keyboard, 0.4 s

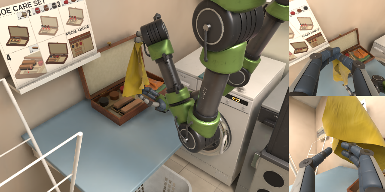R -18 724 1018, -86 -51 -6, -7 0 100, 22, tips 0 -20 145, 12 19 147, -12 19 146. L -15 464 1033, -48 37 80, 87 35 36, 0, tips 0 0 143, 12 0 145, -12 -9 147. Base. Camera 1815, 0 59 81, 100 1 0

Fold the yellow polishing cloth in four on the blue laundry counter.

R> a6 r12 j2 x1
